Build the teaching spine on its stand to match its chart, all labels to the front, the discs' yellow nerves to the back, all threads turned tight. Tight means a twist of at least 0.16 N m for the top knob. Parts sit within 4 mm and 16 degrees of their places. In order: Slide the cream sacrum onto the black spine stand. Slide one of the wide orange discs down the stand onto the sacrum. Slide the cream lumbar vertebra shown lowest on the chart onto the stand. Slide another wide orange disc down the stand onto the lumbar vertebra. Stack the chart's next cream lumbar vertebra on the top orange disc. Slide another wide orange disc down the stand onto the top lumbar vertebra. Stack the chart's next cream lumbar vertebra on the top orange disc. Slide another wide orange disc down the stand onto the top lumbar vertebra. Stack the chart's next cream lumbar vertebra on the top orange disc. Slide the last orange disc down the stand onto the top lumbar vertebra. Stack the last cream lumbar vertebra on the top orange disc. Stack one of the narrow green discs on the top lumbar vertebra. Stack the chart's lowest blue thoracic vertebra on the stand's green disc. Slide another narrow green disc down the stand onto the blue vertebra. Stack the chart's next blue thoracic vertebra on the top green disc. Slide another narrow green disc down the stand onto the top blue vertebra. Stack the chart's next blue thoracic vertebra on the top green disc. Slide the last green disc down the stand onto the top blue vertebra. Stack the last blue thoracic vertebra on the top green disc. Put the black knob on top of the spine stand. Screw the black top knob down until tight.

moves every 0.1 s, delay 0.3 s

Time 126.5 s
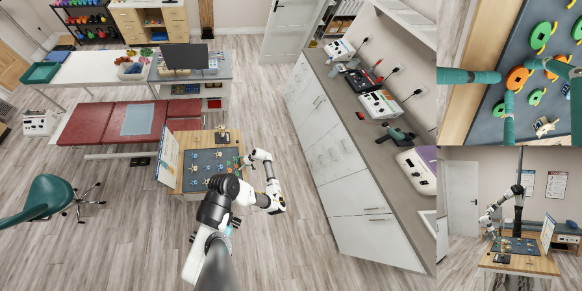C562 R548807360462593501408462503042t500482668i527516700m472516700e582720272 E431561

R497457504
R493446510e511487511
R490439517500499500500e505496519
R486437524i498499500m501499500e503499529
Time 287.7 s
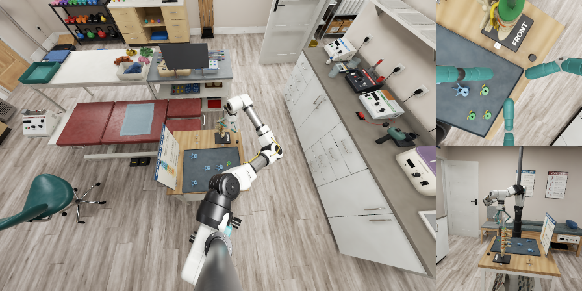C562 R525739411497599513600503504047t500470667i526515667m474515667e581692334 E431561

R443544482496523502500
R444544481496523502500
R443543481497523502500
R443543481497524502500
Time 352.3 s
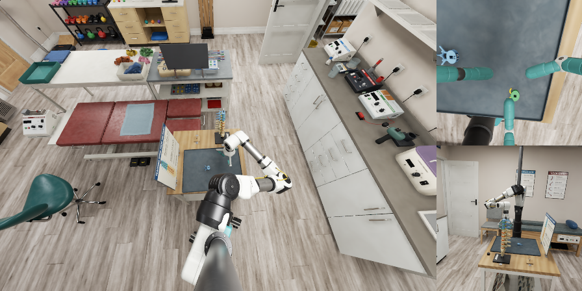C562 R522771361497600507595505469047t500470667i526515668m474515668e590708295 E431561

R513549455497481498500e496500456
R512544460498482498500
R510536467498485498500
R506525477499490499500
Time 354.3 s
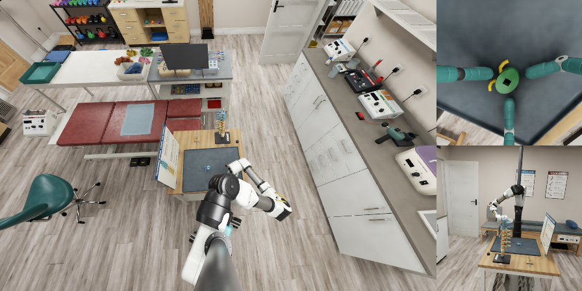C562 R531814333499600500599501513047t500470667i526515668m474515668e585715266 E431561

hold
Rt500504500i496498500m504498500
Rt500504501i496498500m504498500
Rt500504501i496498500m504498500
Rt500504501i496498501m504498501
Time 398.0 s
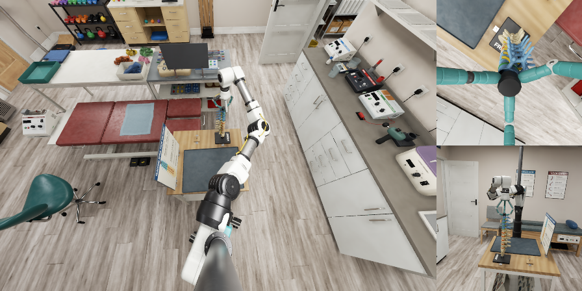C562 R514711433500600500483500598024t500482667i517510667m485509667e559670361 E431561

R500498499500574500500t500509495i489493494m509494494
R500498499500575500500t500510495i488493494m511493494
R500498499500574500500m511493493
R500498499501574500500
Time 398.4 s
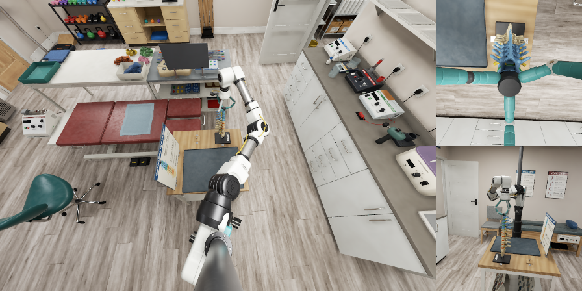C562 R514711432500600500550500587024t500482667i517510667m485509667e559671362 E431561

R500498498501574500500e497500502
R500498499500575500500
R500498499500575500500e498496502
R500498499500575500500
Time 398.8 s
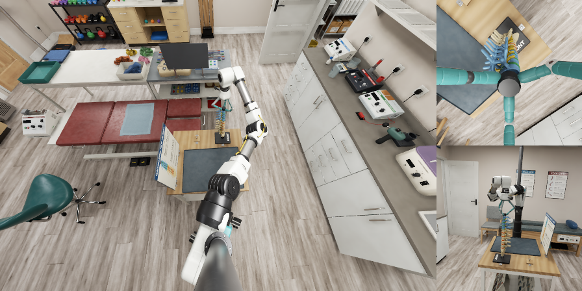C562 R514711433500600500598500522024t500482667i516510667m485509667e558673362 E431561

R500498499500574500500e498496502
R500498499500574500500
R500497499500574500500e499496501
R500497499500574500500
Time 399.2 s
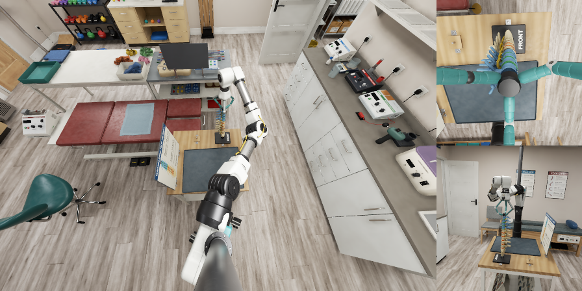C562 R514711433500600500582500443024t500482667i516510667m485509667e558673362 E431561

R501497499500575500500e499497501
R501498498500575500500
R501498498500575500500i489491493e499497501
R501498498500574500500
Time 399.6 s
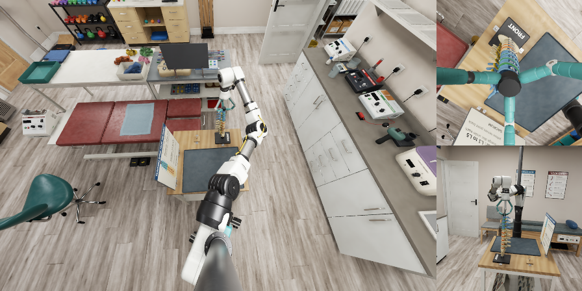C562 R514711433500600500514500401024t500482667i516510667m485509667e558673362 E431561

R501497498500574500500e499496501
R501497498500574500500
R501497498500574500500e499497501
R501497498500574500500
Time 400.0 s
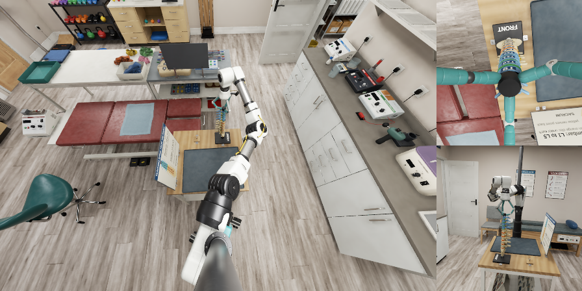C562 R514711433500600500436500423024t500482667i516510667m485509667e558673362 E431561

R500497498500575500500e499497501
R500497498500575500500
R500497498500574500500e499496501
R500497498500558500500
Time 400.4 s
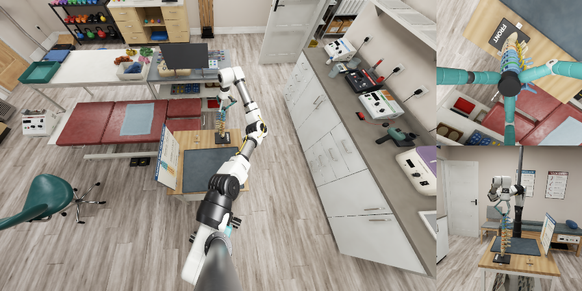C562 R514711433500600500400500495024t500482667i517510667m485510667e558674362 E431561

R500497498500535500500
hold
hold
hold
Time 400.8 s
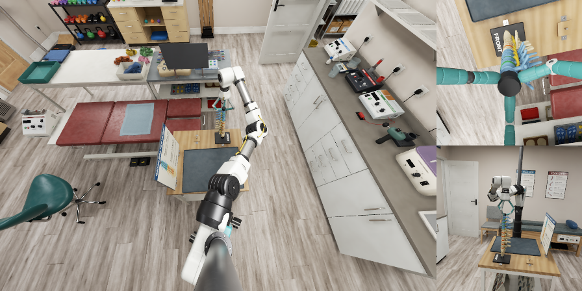C562 R513711432500600500427500568024t500482667i517509667m485510667e557673362 E431561

hold
Ri488493493m511491492
hold
R500496497
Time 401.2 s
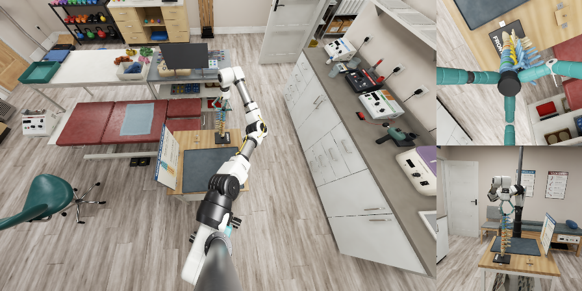C562 R513711432500600500436500577024t500482667i517509667m485510667e557673362 E431561

Rt500507497i490494495m509493494
Ri492495496m507494495
Rt500506497i492495495
hold
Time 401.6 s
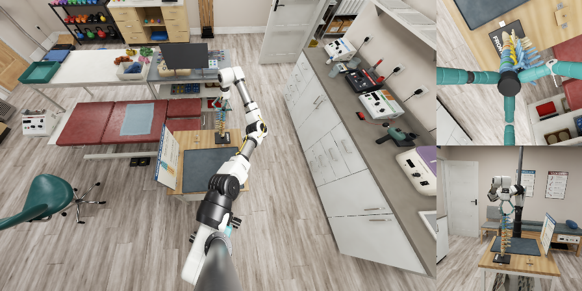C562 R513711432500600500436500577024t500482667i517510667m485509667e557673361 E431561

hold
Rt500504498i495496497m505496497
Rt500501499i499499499m501499499
Rt500499500i501500500m499500500
Rt500499500i501501500m499501500
Rt500498500i501501500m498501500
Rt500497500i502501500
Rt500495500i504502500m495503500
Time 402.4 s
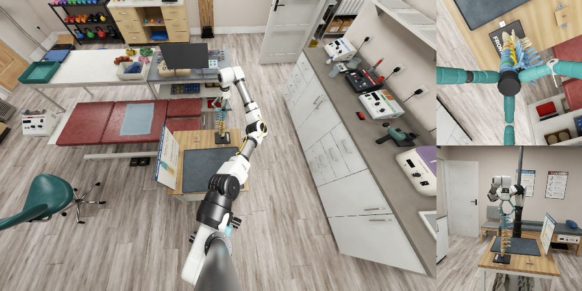C562 R513711432500600500436500577027t500480667i518510668m483510668e557673361 E431561

Rt500496500
hold
Rt500499500
R500498498500494500500
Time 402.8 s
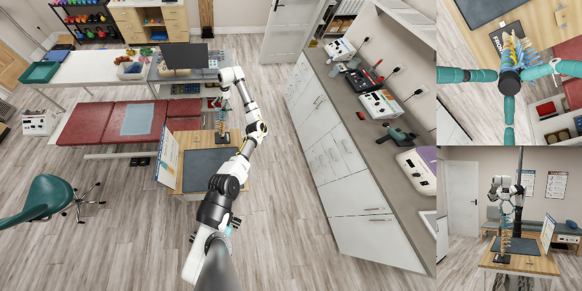C562 R513711432500600500436500577035t500476667i521512668m480512668e557673362 E431561

R500498498500473500500
R500498498500451500500
R500499498500435500500
R500499498500428500500e502492500
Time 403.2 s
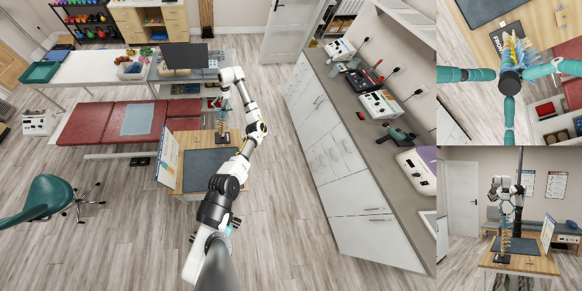C562 R513711432500600500434500575039t500474667i522513668m478513668e557673362 E431561

R500499499500426500500
R500499499501426500500
R500499498500426500500
R500499498500426500500
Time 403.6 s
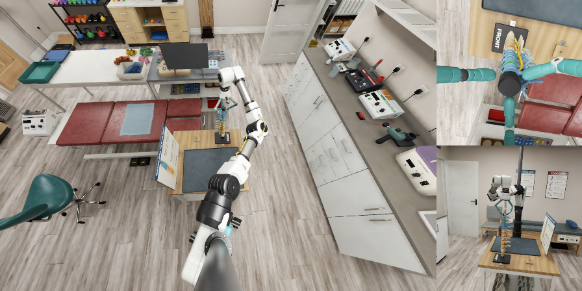C562 R513711432500600499401500516039t500474667i522513668m478513668e558672362 E431561

R500498498500426500500
R500498498500426500500
R500498498500426500500
R500499498500425500500
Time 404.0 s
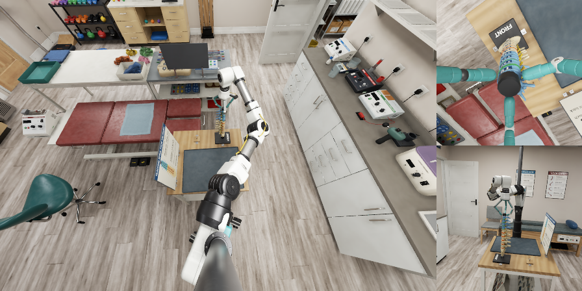C562 R514711432500600500422500438039t500474667i522513668m478513668e559670362 E431561

R499499498500425501500
R500499498500426501500e496503502
R500499498500426500500
R500499498500426500500
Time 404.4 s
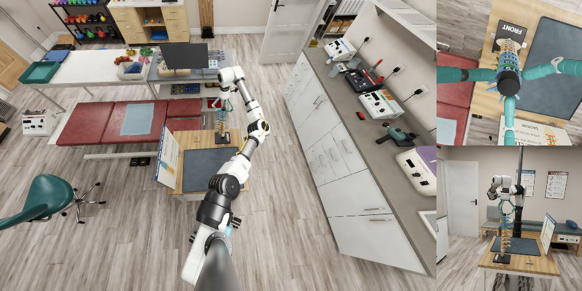C562 R514711432500600500493500400039t500474667i522513668m478513668e559670361 E431561

R500499499500426500500
R500498499500426500500
R500498498500426500500e497499502
R500498498500425500500
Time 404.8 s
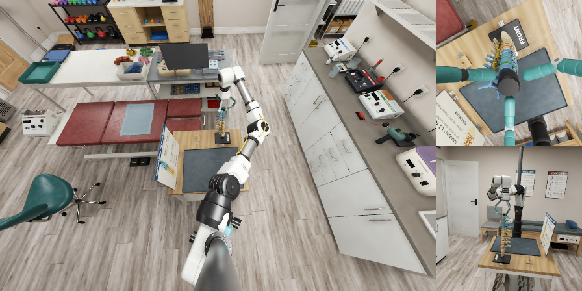C562 R513711432500600500569500427039t500474667i522513668m478513668e559671361 E431561

R499499498500425501500
R500499498500426501500
R500499498500426501500
R500498498500426500500e497502501
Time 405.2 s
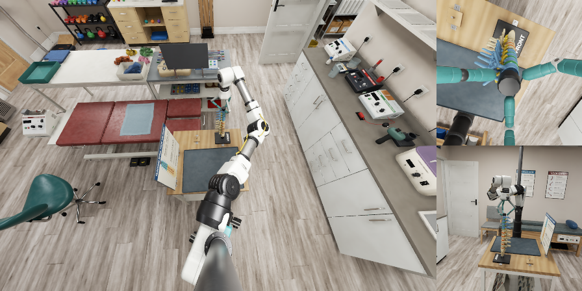C562 R513711432500600500600500501039t500474667i522513668m478513668e559670362 E431561

R500498498500426500500
R500498498500426500500
R500499499500426500500
R500499498500432500500
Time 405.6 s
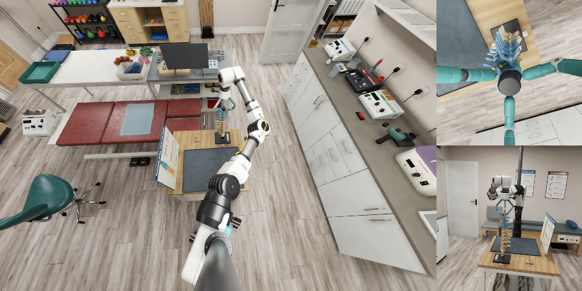C562 R513711432500600500567500575039t500474667i522513668m478513668e559670361 E431561

R500499498500453500500
R500498498500475500500
hold
hold
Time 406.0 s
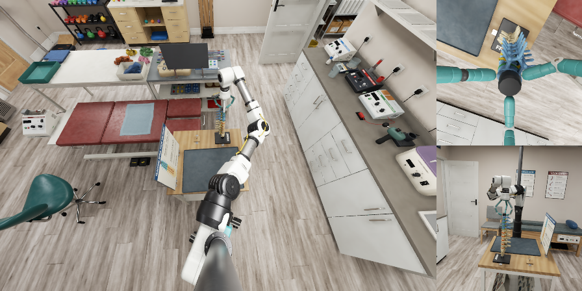C562 R514711432500600500494500600039t500474667i522513668m478513668e559670361 E431561

hold
Rt500501500i499499500m501499500
Rt500505500i495498500m504497500
hold
Rt500505500i495498500m504497500
Rt500505500i496497500m505498500
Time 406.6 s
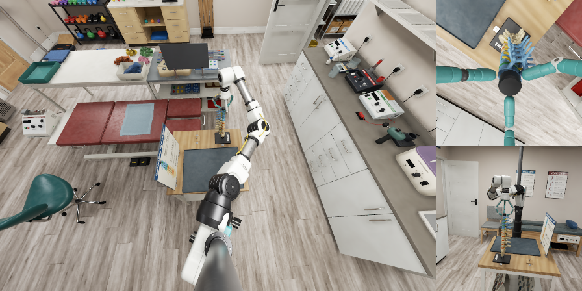C562 R514711432500600500480500598038t500474667i522512668m478513668e559670361 E431561

Rt500505500i500499500m505498500
Rt500499500m501500500
Rt500503497i495497497m504497497
Rt500507495i489494494m508495495
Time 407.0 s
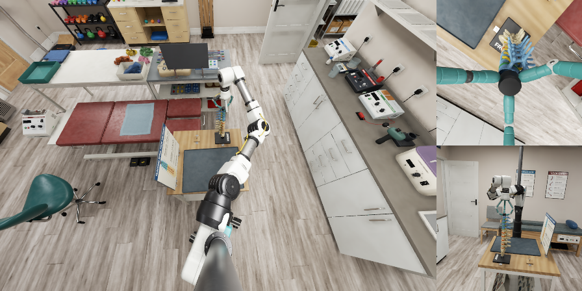C562 R514711432500600500480500598026t500481668i517510668m483510668e559670361 E431561

R499499498t500508496m508495495
hold
R499498498500516500500i490494495m509495496
R499498498500539500500
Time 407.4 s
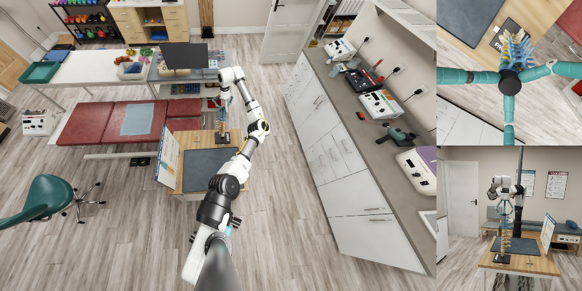C562 R514711432500600500480500598024t500482667i517510667m484509667e559670361 E431561

R499498498500559500500
R499498498500569500500
R500498499500573500500t500508496i489494494m510495495
R500498499500574500500t500509495i487493493m511494494
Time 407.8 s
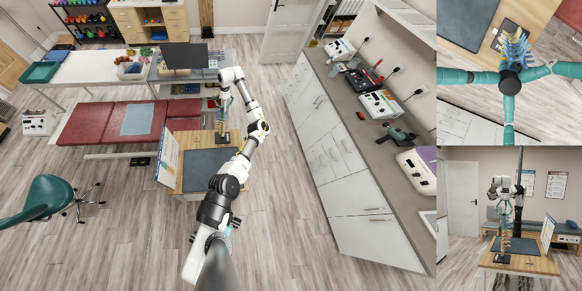C562 R513711432500600500503500600024t500482667i516510667m484509667e559670361 E431561

R500498499500574500500t500510495m512494493
R500498499500574500500
R500498499500575500500
R500498499500575500500e497499502
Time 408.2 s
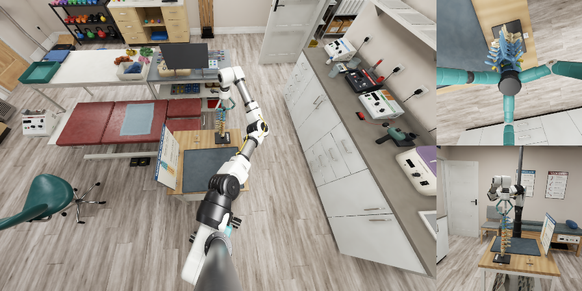C562 R513711432500600500574500567024t500482667i516510667m484508667e558672362 E431561

R500498499500575500500
R501498499500574500500e499497501
R501498499500574500500
R501498498500574500500e500495501
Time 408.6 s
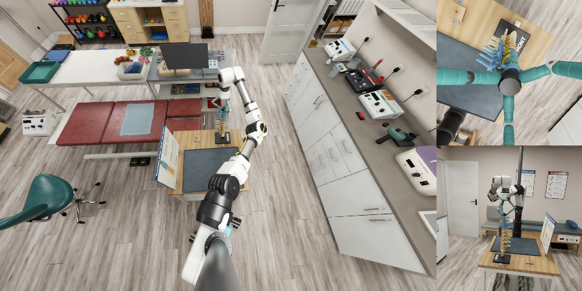C562 R513711432500600500600500491024t500482667i516510667m484508667e558674362 E431561

R501498498500575500500
R501498498500575500500
R501498498500575500500e497499502
R501498498500574500500
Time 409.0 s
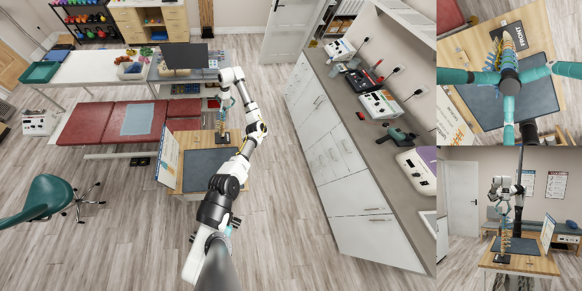C562 R514711433500600500561500421024t500482667i516510667m484508667e558673362 E431561

R501498498500574500500e499497501
R501498497500574500500
R501498497500574500500e500495501
R501498497500575500500
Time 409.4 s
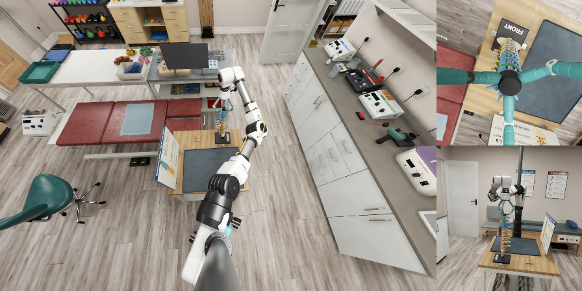C562 R513711433500600500482500402024t500482667i516510667m484508667e558673362 E431561

R501498497500575500500
R501498497500575500500e499498501
R500498497500574500500
R500497497500574500500i487492493m513495493e499497501
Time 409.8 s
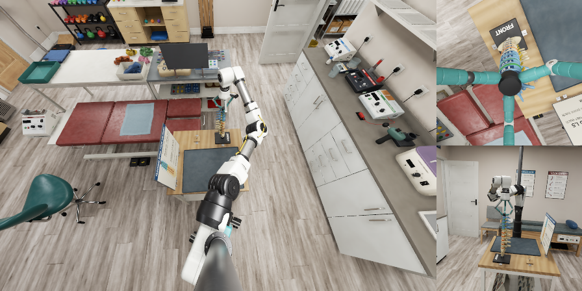C562 R513711432500600500416500446024t500482667i516510667m484508667e558673361 E431561

R500497497500574500500
R500497497500574500500e499497501
R499498497500558500500
R499497497500535500500
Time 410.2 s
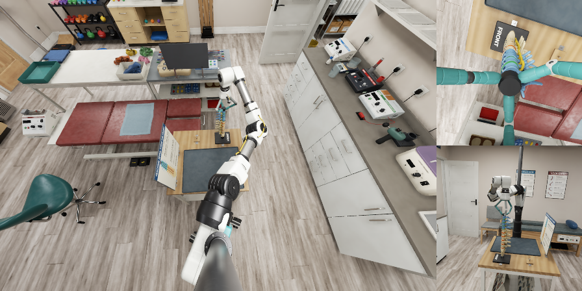C562 R513711432500600500403500526024t500482667i516510667m484509667e557673361 E431561

hold
hold
hold
hold
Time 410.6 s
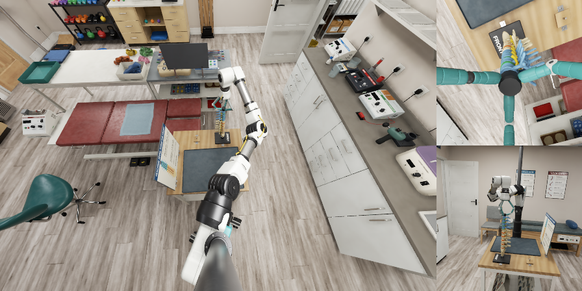C562 R513711432500600500435500576024t500482667i517510668m485509667e557673361 E431561

R499498498501500499500t500506497i491495495m509496495
Rt500501499i498499499m502499499
Rt500499500i501500500m499500500
Rt500499500i501501500m499501500
Rt500498500i502501500m498501500
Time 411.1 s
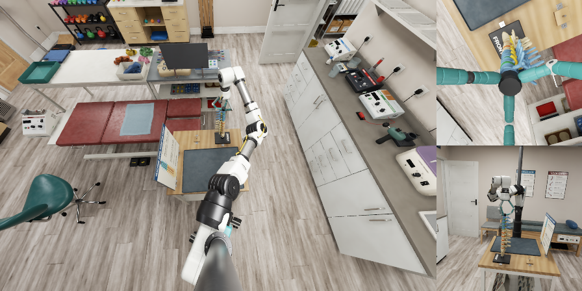C562 R513711432500600500437500577024t500482667i517510668m485509667e557673361 E431561

R500498498t500498500i502501500m498501500
Rt500494500i505502500m495503500
Rt500495500i504502500
hold
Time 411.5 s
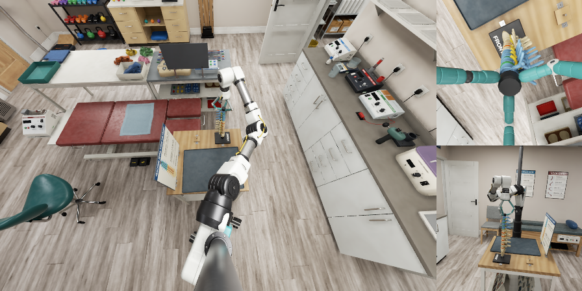C562 R513711432500600500437500577028t500480667i518511668m483510667e557673361 E431561

hold
R500499498500493500500
R500499498500473500500
R500499498500451500500
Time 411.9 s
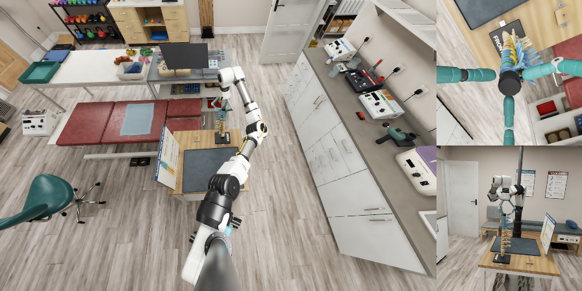C562 R513711432500600500437500577039t500474667i522513668m478512668e558673362 E431561

R500499499500435500500
R500499499500428500500
R499498499500426500500
R500498498500426500500e502489501
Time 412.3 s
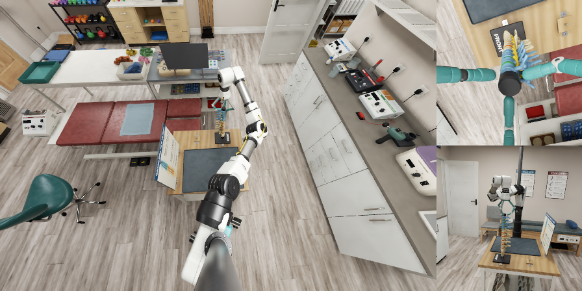C562 R514711432500600500421500561039t500474667i523513668m478513668e558673362 E431561

R500498498500426500500
R500499498500426500500
R500499498500426500500
R500499498500426500500e496502502
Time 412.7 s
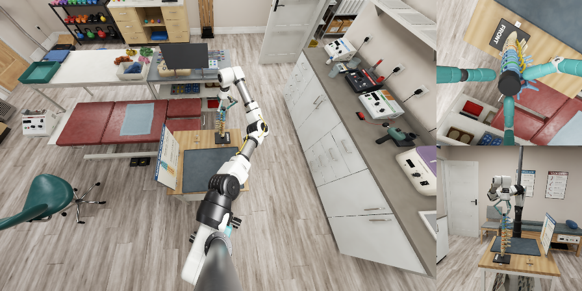C562 R513711433500600500401500485039t500474667i523513668m478513668e559672361 E431561

R500499498500425500500
R500499498500425500500
R500499498500425500500
R500498498500426500500
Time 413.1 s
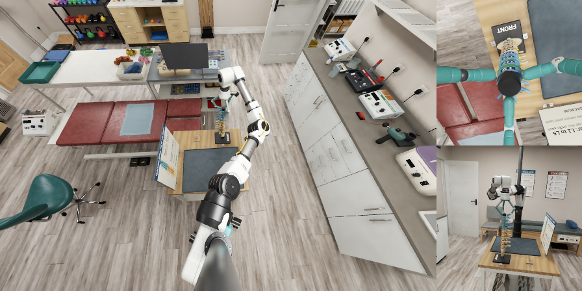C562 R514711433500600500444500417039t500474667i523513668m478513668e559670361 E431561

R500498498500426500500e497499502
R500498498500426500500
R499499498500426500500
R500499498500426500500
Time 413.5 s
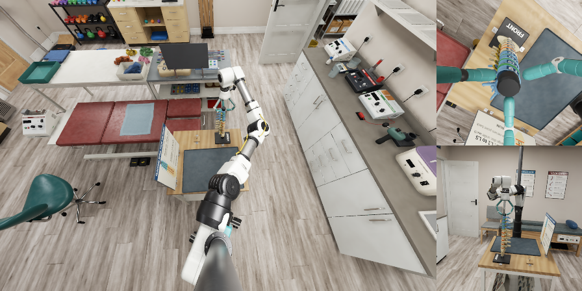C562 R514711432500600500524500403039t500474667i523513668m478513668e559670361 E431561

R500499498500426501500e498500501
R500498498500426501500
R500498498500426501500
R500498499500425500500
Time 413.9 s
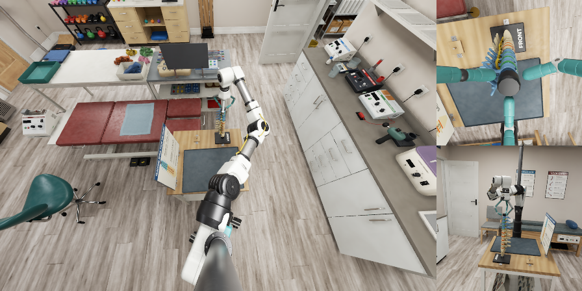C562 R514711432501600500588499452039t500474667i523513668m478513668e559670361 E431561

R500499498500425500500
R500499498500425500500e497499502
R500499498500426500500
R500499498500426500500
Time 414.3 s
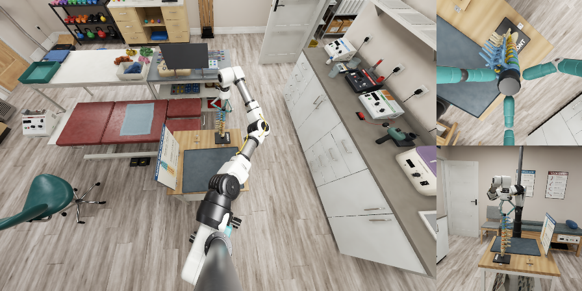C562 R514711432500600500595500532039t500474667i523513668m478513668e559670361 E431561

R500498498500426500500
R500498498500433500500
R500498498500453500500
hold
